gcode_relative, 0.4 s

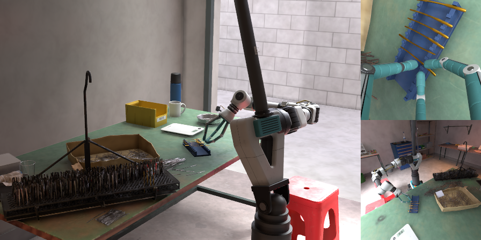R 661 -281 54, 30 58 -76, -39 -65 -65, 12, tips 0 -13 200, 11 6 200, -11 6 200. Base. Camera -1055 1460 843, 71 -65 -27, -67 -74 1

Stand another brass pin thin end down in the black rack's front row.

G91 G1 X-1.3 Y-4.0 Z-16.3 A2.8 B-2.1 C1.8 S12.5
